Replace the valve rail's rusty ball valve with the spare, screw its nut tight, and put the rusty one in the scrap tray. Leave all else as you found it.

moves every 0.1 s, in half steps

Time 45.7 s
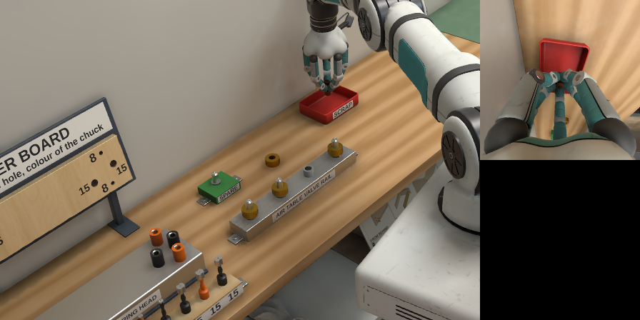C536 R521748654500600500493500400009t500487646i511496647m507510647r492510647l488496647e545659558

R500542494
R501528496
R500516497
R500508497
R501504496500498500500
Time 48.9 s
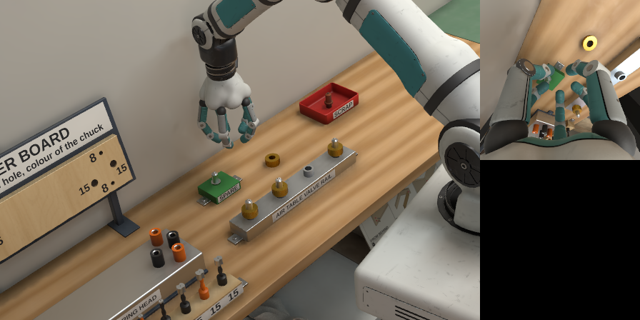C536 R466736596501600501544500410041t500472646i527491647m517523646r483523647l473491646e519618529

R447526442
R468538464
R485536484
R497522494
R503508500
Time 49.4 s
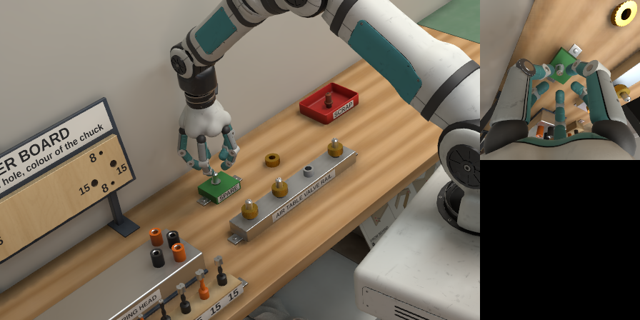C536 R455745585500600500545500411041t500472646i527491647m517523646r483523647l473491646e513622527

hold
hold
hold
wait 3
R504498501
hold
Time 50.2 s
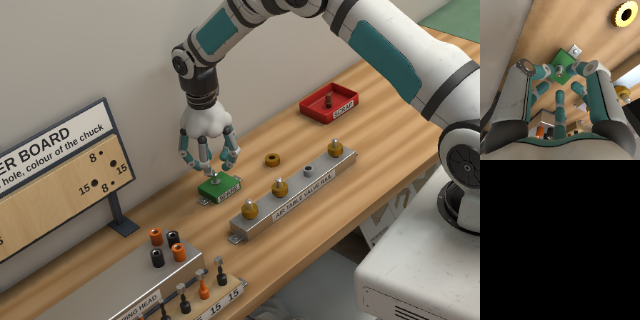C536 R455745585500600500545500411041t500472646i527491647m517523646r483523647l473491646e513622527

hold
hold
R500506500t500503500i496501500m499498500r502497500l502501500
R501512501t500504500i495501500m498497500r503496500l504501500
R503518500t500504500
R503520500t500504500i495502500m497497500r503496500l504501500
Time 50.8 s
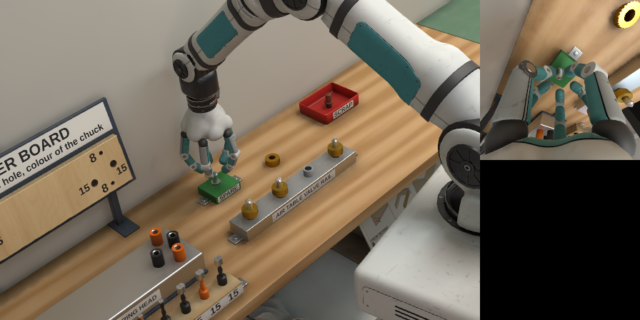C536 R455748586500600500545500411035t500475646i524492647m515521646r485520647l475492646e513624528

R500522500t500504500i495502500m497497500r503496500l504502500
R500522500t500504500i495502500m497497500r503496500l504502500
R503518500t500504500i495502499m498496500r503496499l504502500
R503512500t500504500i495502499m498496500r503496499l504501500
R503508500t500504500i495501500m498496500r503496500l504501500
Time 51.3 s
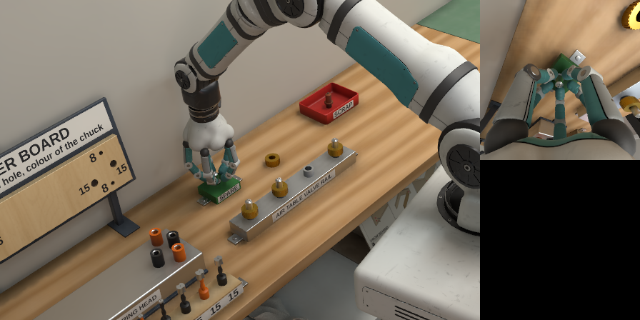C536 R455753586500600500545500411023t500481646i517495646m512516646r489515646l481494646e511627529

R501504499t500504500i496501500m497496500l504501500
Rt500504500i496501500m497496500r503497500l505501500
Rt500504500i495502500m497496500r503496500l505501500
Rt500504500i495501500m497496500r503496500l505502500
Rt500499500i499500500m497496500r500500499l503501500
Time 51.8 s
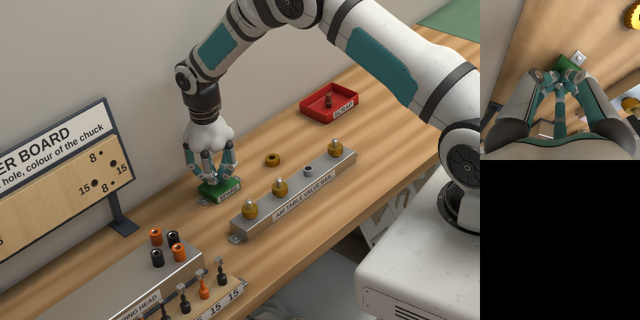C536 R455754586500600500545500411012t500486647i512496648m508511647r492511648l486495647e511627529

R503490500t500499500i500500499m497496500r500500499l500500499
R503478500t500503498i495502497m498497498r503495497l505502497
R503460500t500508497i489504494m495493494r507490495l511504494
R504444498t500512494i483505491m492489490r510486491l516506491
R516434498t500512494i483506490m490487490r511485490l517506490
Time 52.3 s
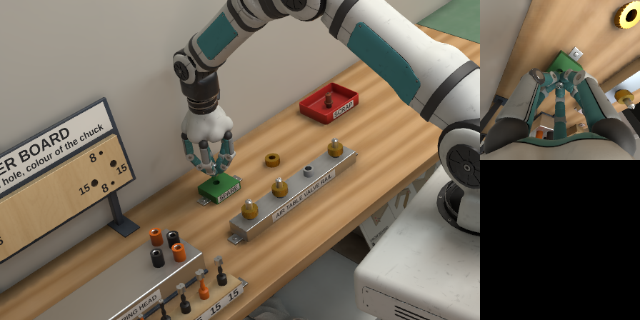C536 R455746586500600500545500411009t500487646i511496647m507510646r493511647l487496647e513623527

R532432498
R559448495500502500500m491488491
R580468493500506500500
R599484491499510499500
R610494491499512499500
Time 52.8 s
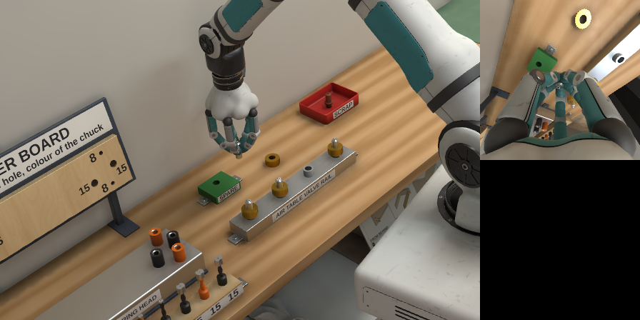C536 R469735584500600501542501409009t500488646i511497647m507509646r493510647l487496647e524608523

R613498491500512500500
R610500491500514500500
R599502491500514500500
R582510492499514499500
R558524494500514497500
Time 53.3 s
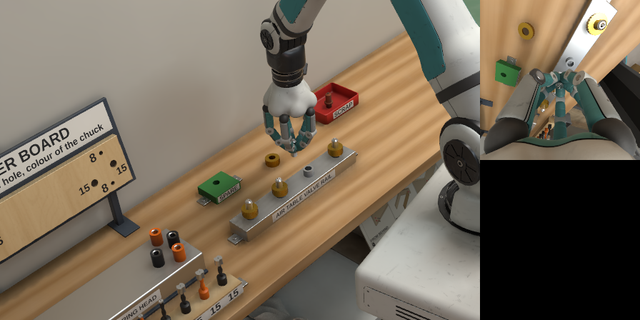C536 R500736582499600500529500404009t500488646i511497647m507509646r493511647l487496647e537600522

R534536496501514499500m492488492r510485489
R516532498500510500500
R504520498500508500500
hold
R501500499
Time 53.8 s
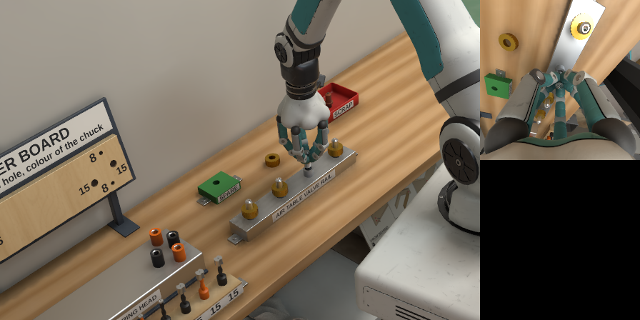C536 R504743582500600500520500402009t500488646i511497647m507509646r493510647l487496647e537602525

hold
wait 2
R501500499
R501502499
R503504497i483506489m492489492r510484488
R501506499
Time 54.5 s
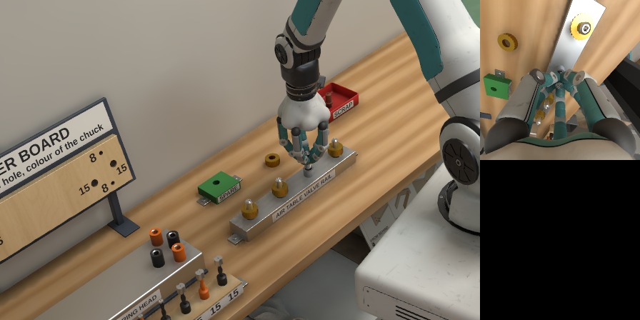C536 R504744581500600500521500402009t500488646i511497647m507509646r493510647l487496647e537602525

R501508499
R501508499
R501508499
R501508499
R501508499
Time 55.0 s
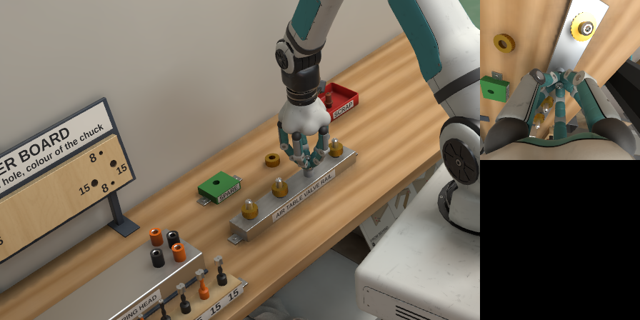C536 R504746581500600500521500402009t500487646i511497647m507509646r493510647l487496647e536604527

R501508499i483507489m492490493
R501506499
hold
hold
R501500499500498500500t500505497i491503495m496495497r506491495l508503496
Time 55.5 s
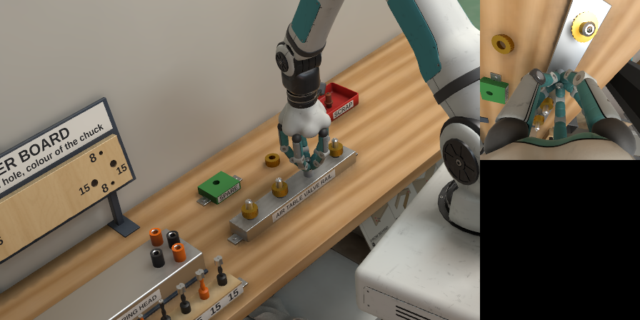C536 R504748582500600500521500402009t500488646i511497647m507510647r493510647l487496647e536604527

R501500499500496500500t500499500i499500500m499500500r500499500l501500500
Ri501500500m500501500r500501500l499500500
Rm501501500
Rt500500499i501500499r500500499l499500499
R501496499t500499499m501501499r499501499
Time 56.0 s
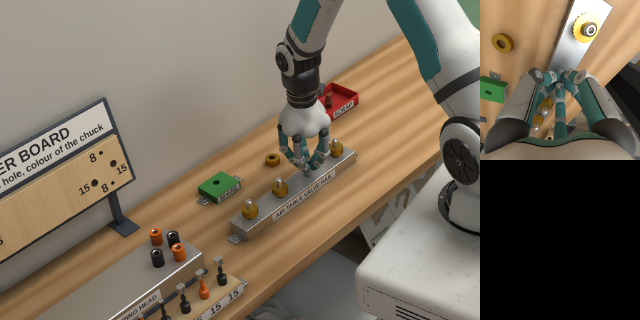C536 R504748582500600500522500403013t500486646i513496647m508511647r492512647l485495647e536604527

R501482499500502500500t500495499i505498499m503504499r497504499l495498499
R501468499t500490500i510496499m505507499r494507499l493497499
R499456504500502500500t500489501i511496500m507509500r493508500l490497500
R489452515t500489501i512496501m507510501r493509501l489497501
R476466532t500490501i511496501m507510501r493509501l489496501
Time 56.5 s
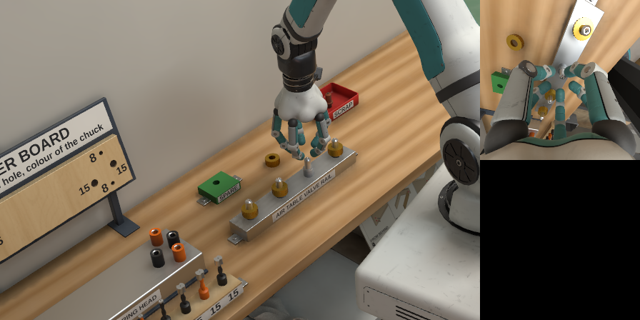C536 R503738584500600500521500402037t500473647i525492647m515521646r485521647l475492646e537601524

R459482549500498500500t500489500i511496500m507510500r493509500l489496500
R446496567i509497500r494507500l492497500
R440504576500498500500m504505500
R448520567
R461536551
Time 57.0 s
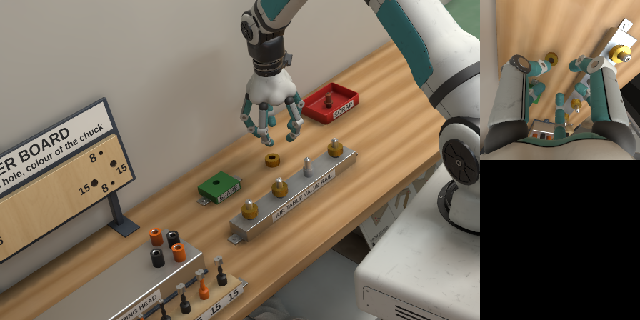C536 R488741602501600500522500403058t500463647i535489647m522530646r478529647l465489647e531613533

R476548532501498501500
R489548515
R497534503
R500518500
hold
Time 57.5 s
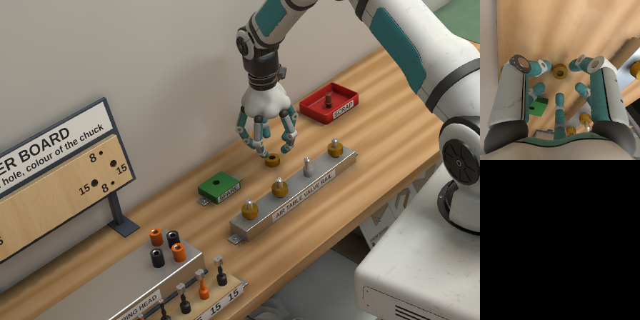C536 R485750605500600500523500403058t500463647i535489647m522530646r478530647l465489647e527622538

R501500499
R501498499
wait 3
R501508499t500502500i498501500m499499500r502498500l502501500
R501518496t500505500i495502500m497496500r504496500l505502500
R501526496t500505500
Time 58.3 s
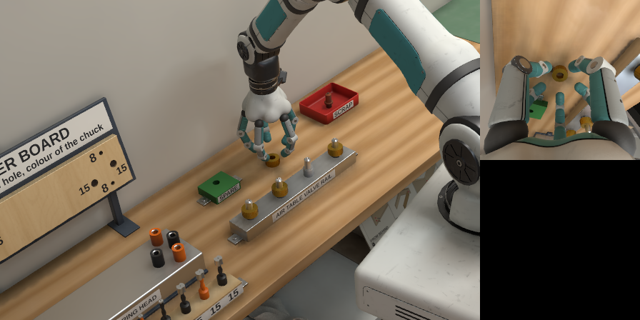C536 R485753605500600500523500403052t500466647i533490647m520528647r480527647l468490647e526624538

R501530496t500505500i495502500m497496500r503496500l505502500
R501528496t500505500i495501500m497496500r503495500l505502500
R500522497t500505500i495501500m497496500r503495500l505502500
R501516499t500505500i495501500m497496500r503495500l505501500
R501508499t500505500i495502500m497496500r503495500l505501500
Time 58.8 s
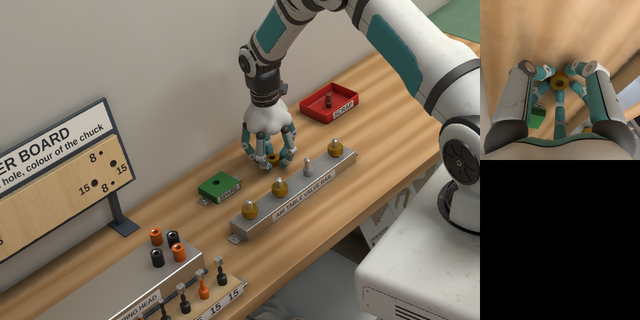C536 R485760604500600500523500403038t500474647i526491647m516523647r484521647l475492647e525628540

R501502501t500505500i495502500m497496500r504495500l505501500
Rt500505500i494502500m497496500r504495500l505502500
R501498499t500505500i494502500m497496500r504495500l505502500
Rt500501500i494502500m497496500r501499500l506502500
Rt500502499i497501499m499499500r502497499l502501499
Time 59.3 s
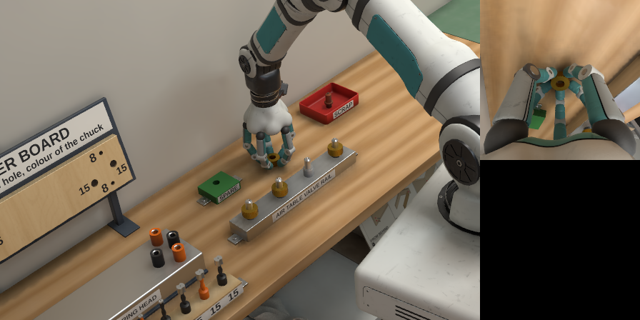C536 R485760604500600500523500403029t500478647i521493648m513519647r487518648l479493648e525628540

R501496499t500507497i490503495m495493496r506491495l509503495
R501482499t500512494i484505490m491487491r511485490l516505490
R501460499t500515492i479507487m488483488r514481486l521507487
R504432496m489484489l520506488
R511412488r513482488
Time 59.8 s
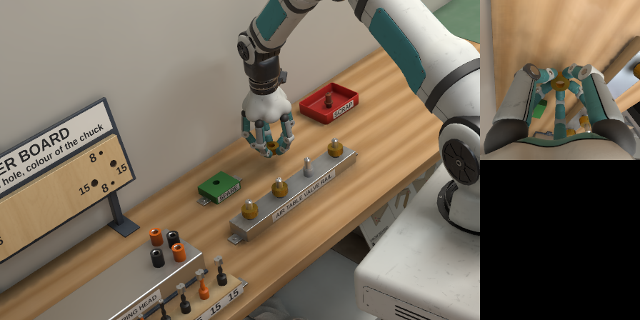C536 R486752604500600501523500403026t500479646i520493647m512517646r488517647l480494646e527623538

R525416471r512482488
R541434451499498499500l520505489
R557460430
R568482419500498500500
R563500424
